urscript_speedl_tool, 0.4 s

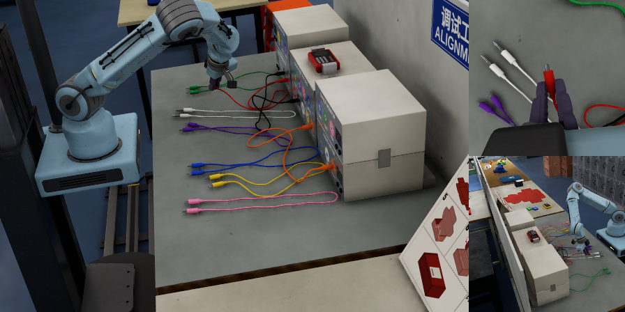R -164 810 1826, -29 91 29, 71 0 71, 11. Base. Camera 889, -6 51 86, 99 11 0

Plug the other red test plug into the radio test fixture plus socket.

speedl(in_tool([-0.061, 0.014, -0.067, -0.68, -0.02, 1.54]), a=5)
rq_move(255)
set_base([0.000, 0.000, 0.000])
